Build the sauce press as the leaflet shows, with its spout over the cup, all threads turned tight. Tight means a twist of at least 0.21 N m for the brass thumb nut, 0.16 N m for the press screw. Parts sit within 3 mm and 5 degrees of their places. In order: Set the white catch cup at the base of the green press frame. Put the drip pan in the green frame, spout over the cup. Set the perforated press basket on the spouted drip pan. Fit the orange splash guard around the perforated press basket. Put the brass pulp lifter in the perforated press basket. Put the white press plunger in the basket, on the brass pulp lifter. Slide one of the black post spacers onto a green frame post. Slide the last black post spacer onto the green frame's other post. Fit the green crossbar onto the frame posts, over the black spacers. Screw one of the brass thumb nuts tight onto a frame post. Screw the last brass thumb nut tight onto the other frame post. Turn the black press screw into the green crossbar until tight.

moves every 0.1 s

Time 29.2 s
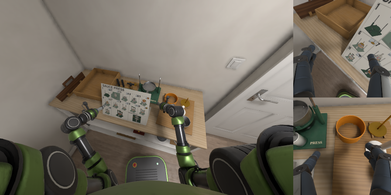C554 R544681359524574563595494471113t500435646i512565647m488564647e558659236 L405663340471567569592500539126t500575645i512426647m488426647e453659232 E497554

R519491442505524499500
R521492443506524499500
R524494444506524499500
R528497445506524499500
R531499446506524499500
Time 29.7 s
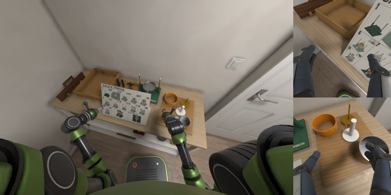C554 R554679336545569556580496440114t500434646i512565647m488565647e567654213 L405663340471567569592500539126t500575645i512426647m488426647e453659232 E497554

R533503450506523498500
R533505457506521498500
R529509472504516498500
R523511485503510499500
R514509495
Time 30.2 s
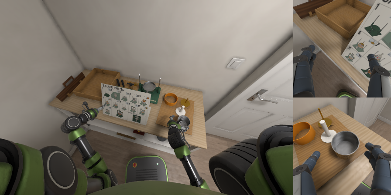C554 R566681321560565547562500421114t500434646i512565647m488565647e574647200 L405663340471567569592500539126t500575645i512426647m488426647e453659233 E497554

hold
R502502500500501500500
hold
hold
hold
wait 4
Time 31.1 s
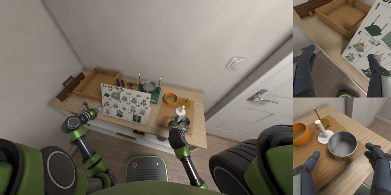C554 R568683320561564546560500420114t500434646i512565647m488565647e573646199 L405663340471567569592500539126t500575645i512426647m488426647e453659232 E497554

R506507504
R512514508
R517521512
R519523513
R518523513
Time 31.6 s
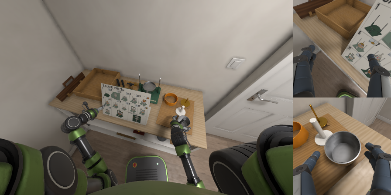C554 R573689324561565546560500420114t500434646i512565647m488565647e567648200 L405663340471567569592500539126t500575645i512426647m488426647e453659232 E497554

R517520511
R512513508
hold
R502502501
hold
hold
